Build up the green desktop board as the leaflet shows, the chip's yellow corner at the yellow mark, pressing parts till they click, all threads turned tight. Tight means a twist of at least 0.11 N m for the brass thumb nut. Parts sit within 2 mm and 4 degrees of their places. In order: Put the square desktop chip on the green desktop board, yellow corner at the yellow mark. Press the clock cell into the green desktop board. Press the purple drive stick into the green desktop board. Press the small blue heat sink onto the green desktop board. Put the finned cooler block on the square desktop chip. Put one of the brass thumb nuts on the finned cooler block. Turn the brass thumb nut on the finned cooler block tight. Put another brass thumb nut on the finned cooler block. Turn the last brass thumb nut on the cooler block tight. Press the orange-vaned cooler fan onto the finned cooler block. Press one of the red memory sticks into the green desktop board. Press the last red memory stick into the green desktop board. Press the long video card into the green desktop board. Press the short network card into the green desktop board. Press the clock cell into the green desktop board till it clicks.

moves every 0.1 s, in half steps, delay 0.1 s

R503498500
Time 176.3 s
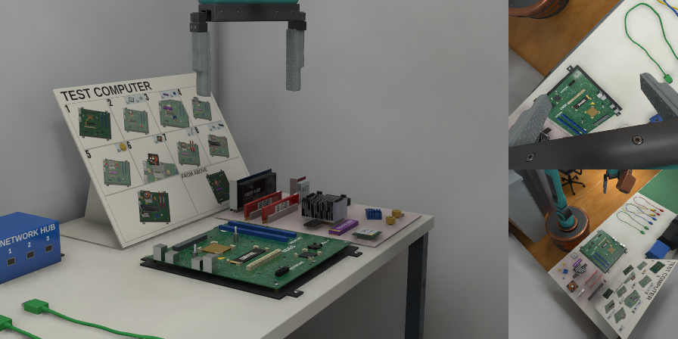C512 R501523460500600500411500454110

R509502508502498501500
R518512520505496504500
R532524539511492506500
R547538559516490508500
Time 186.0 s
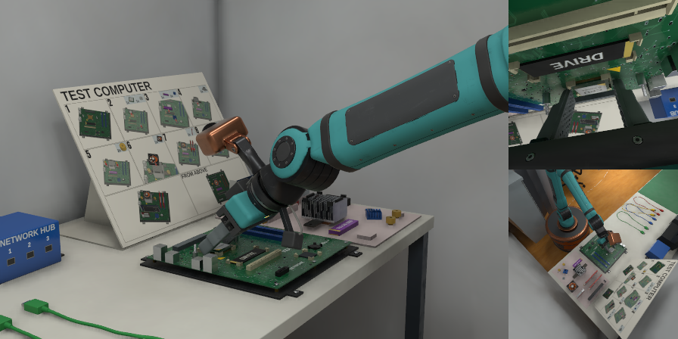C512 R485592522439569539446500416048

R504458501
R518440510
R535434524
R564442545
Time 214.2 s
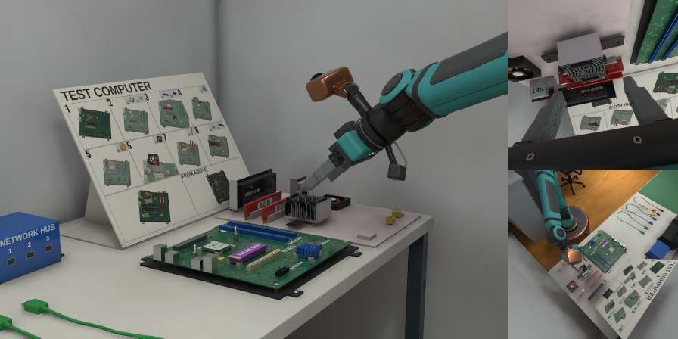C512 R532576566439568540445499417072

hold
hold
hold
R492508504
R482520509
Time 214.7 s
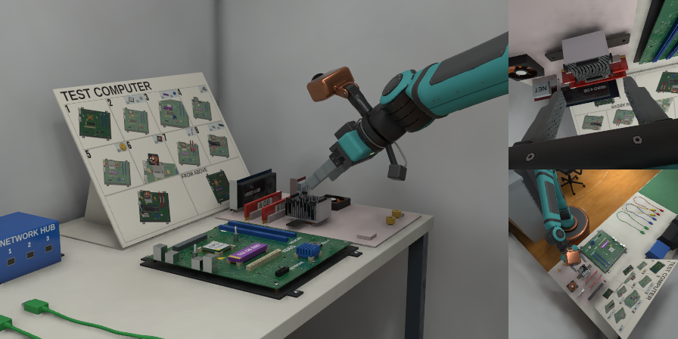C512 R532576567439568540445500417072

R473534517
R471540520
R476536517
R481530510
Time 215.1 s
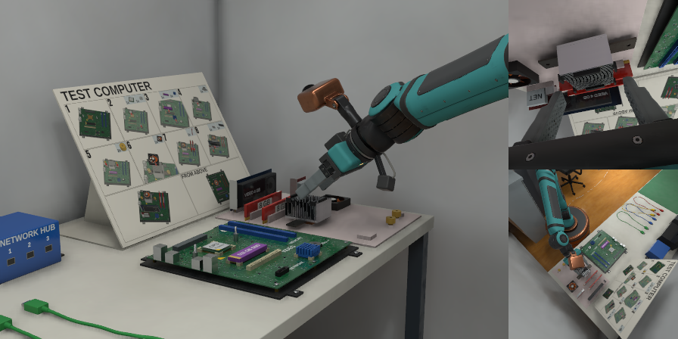C512 R528582570439568540445500417072

R488520505
R492516504
R496510502
hold
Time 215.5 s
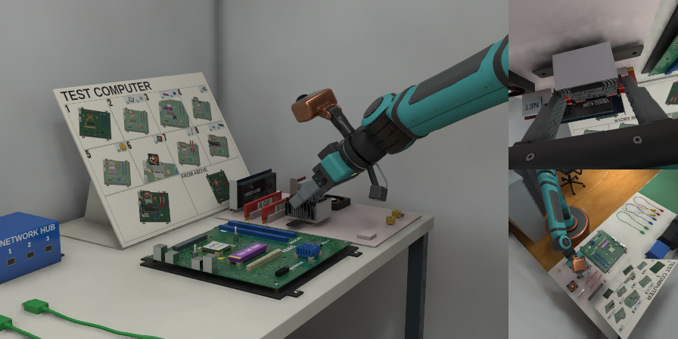C512 R525587572439568540445500417072

hold
hold
R500498497500500500460
R500498497500500500460
R500498497500500500460
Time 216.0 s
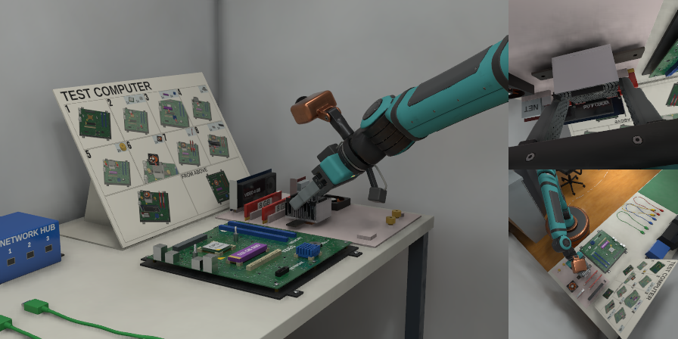C512 R525587572439568540445500417056

R501498498500498500490
R500488497500498500490
R497472495500500500490
R485452480
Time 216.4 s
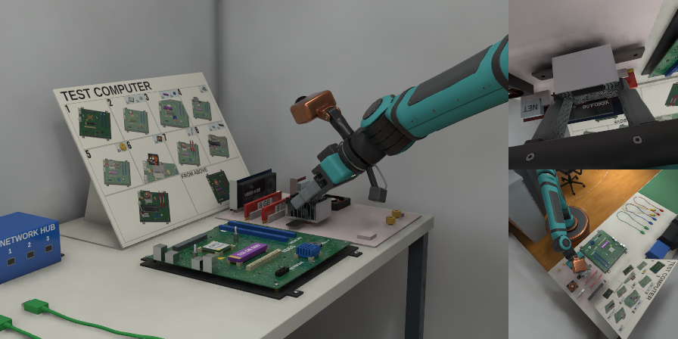C512 R525587572439568540445499416055

R468438461
R450436438
R435444421
R426460411
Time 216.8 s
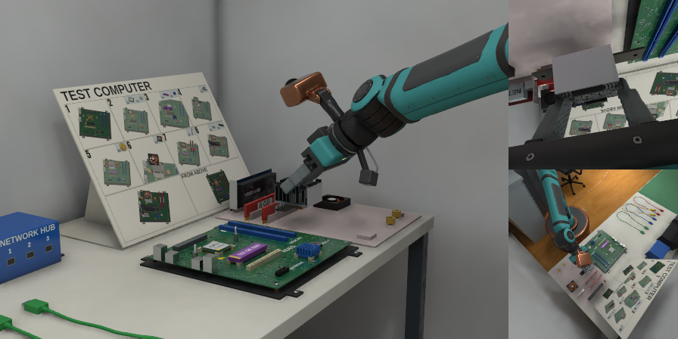C512 R519577564439568540445500417055

R421472407500498500500
R420482405
R421488404
R421494404
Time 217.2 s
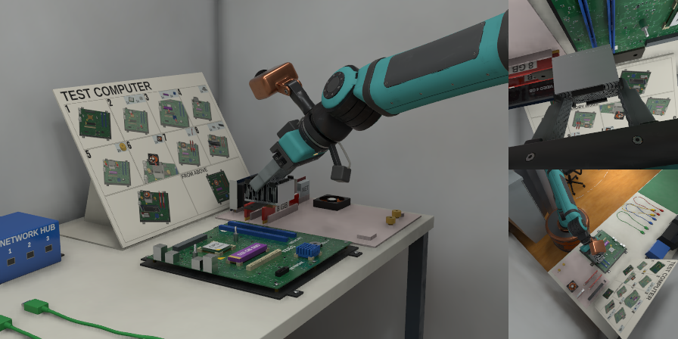C512 R504572548439569540445500417055

R421498404
R424500409
R434504417
R448508434
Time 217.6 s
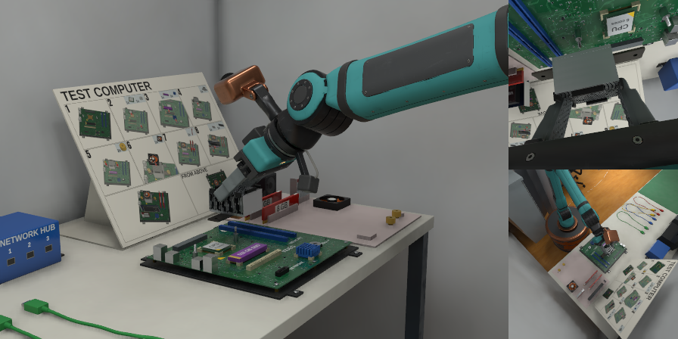C512 R490573531439569540445500416055

R464512455
R480514473
R493518489
R501516496
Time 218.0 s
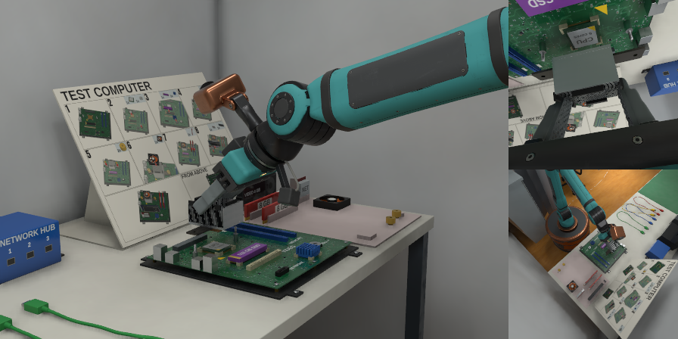C512 R484576523439569540445500416055

R503510500
hold
hold
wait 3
R503504497
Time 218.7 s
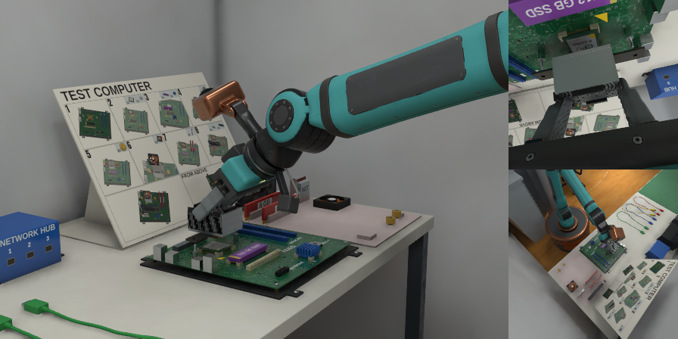C512 R484578523439569540445500416055

R503512497
R504516498
R503514500
R501514498500498500500
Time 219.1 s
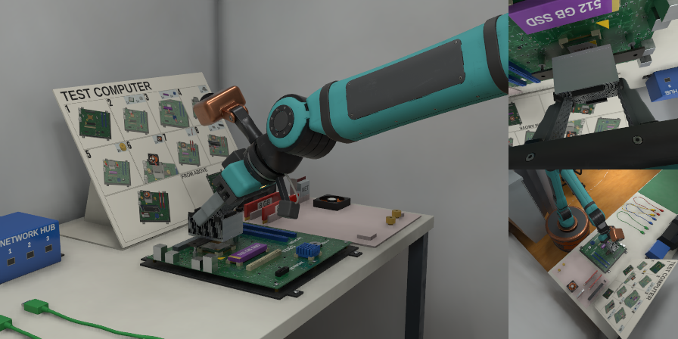C512 R484580523439569540445500416055

R501512498
hold
hold
hold
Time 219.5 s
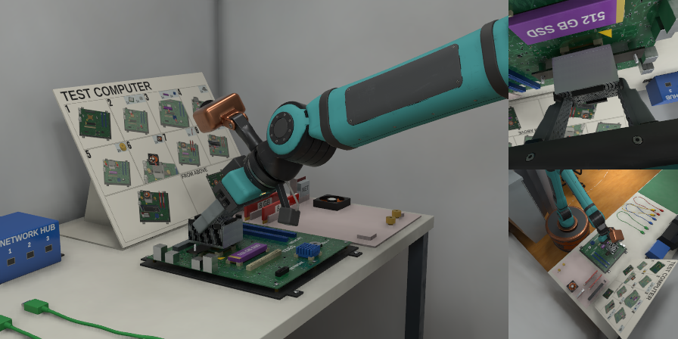C512 R484583523439569539446500416055

R501488498
R501482498
R501476498
R503476500
R503482500
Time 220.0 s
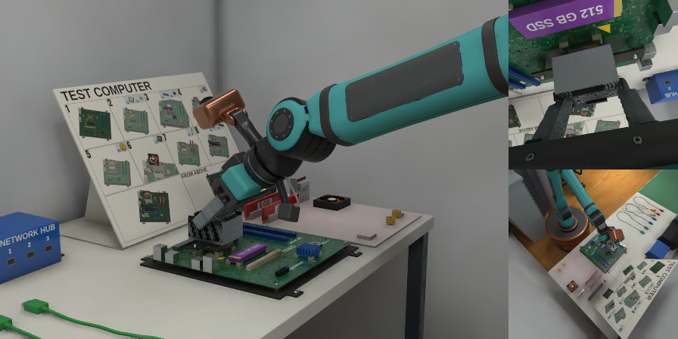C512 R484581523439569539446500416055

hold
hold
hold
R501500498
R501504498502502501500
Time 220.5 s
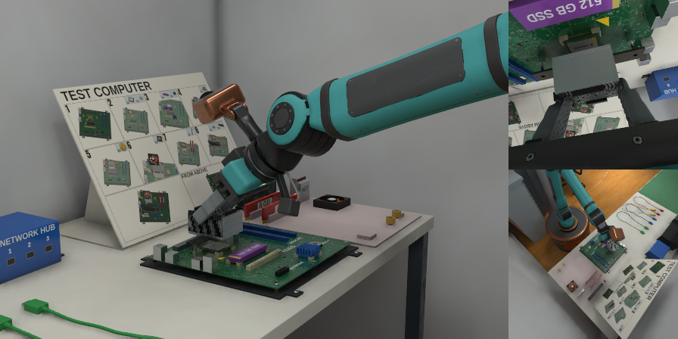C512 R484579523439569539446500416055

R501508498
R503510500
R503512500
R503512500
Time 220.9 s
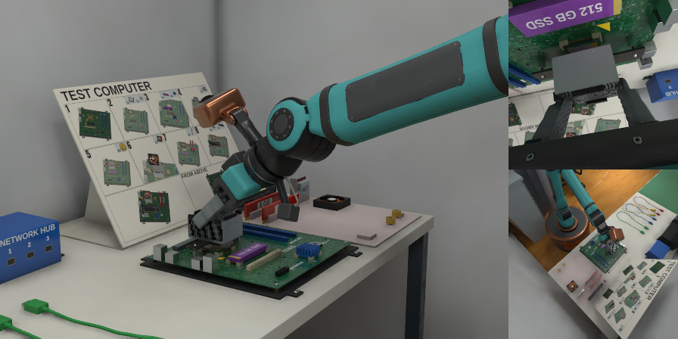C512 R484581523439568540445500416055

hold
hold
hold
R501488498
R501480498
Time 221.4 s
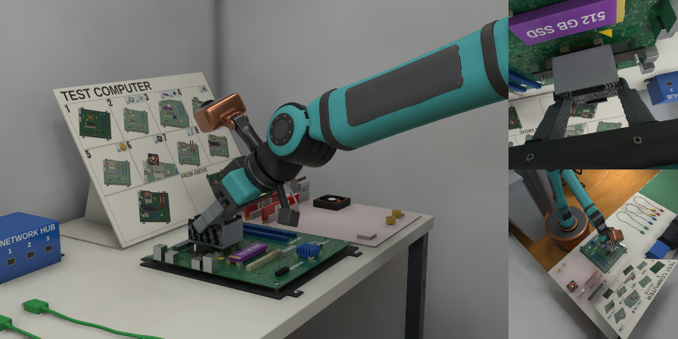C512 R484583523439568540445500416055

R501474498
R503476500
hold
R503490500
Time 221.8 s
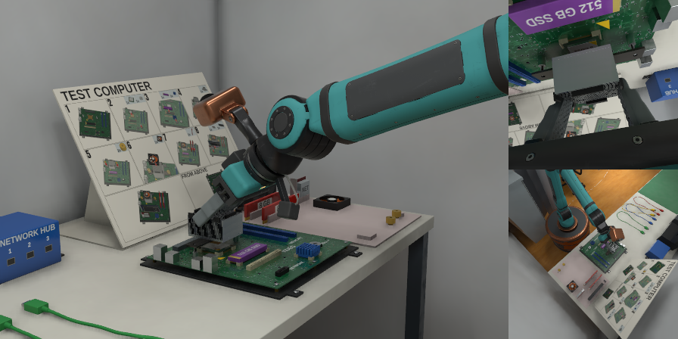C512 R484580523439568540445500416055

R501494498
R501494498500500500500
hold
hold
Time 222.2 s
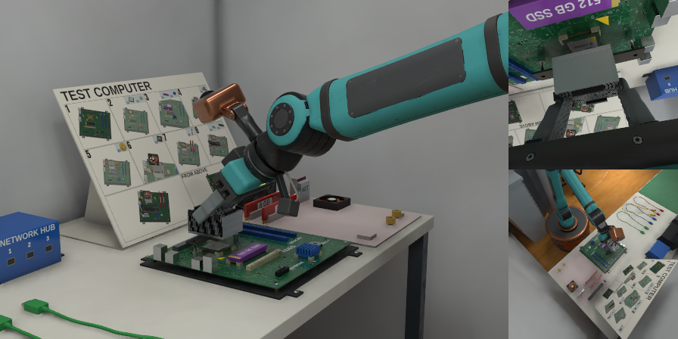C512 R484579523439568540445500416055

hold
R503502497
R503508497
R503512497
R503512500
R503512500
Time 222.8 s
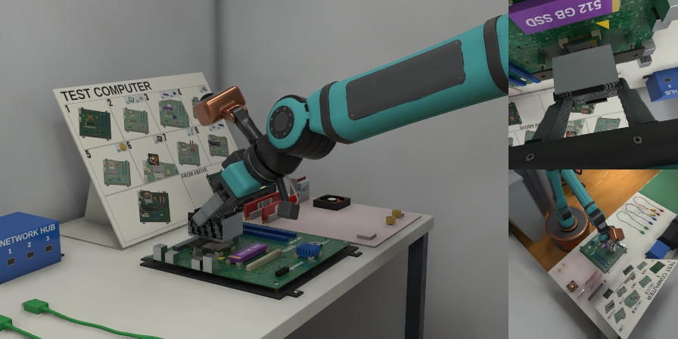C512 R484580523439568540445500416055

R503510500
R501506498
hold
hold
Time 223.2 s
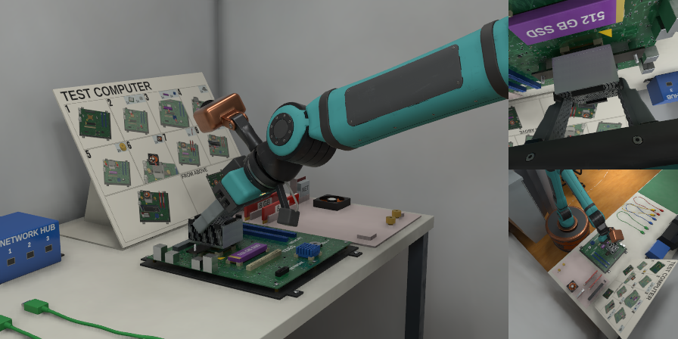C512 R484583523439568540445500416055

R501502498
hold
R501504498
hold
hold
R501500498
R501498498500498500510
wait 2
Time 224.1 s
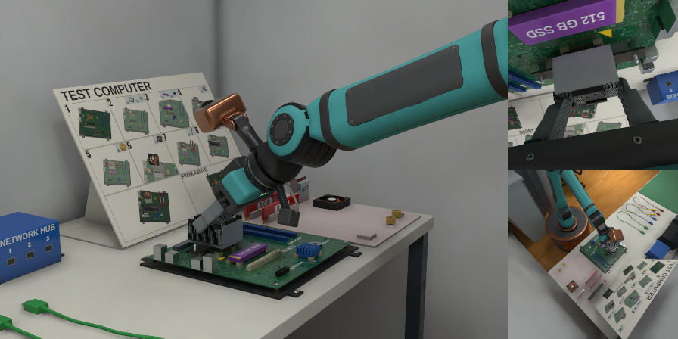C512 R484583523438568540446500416065

hold
R501494498
R501478498
R504458501
R515444507498494496500
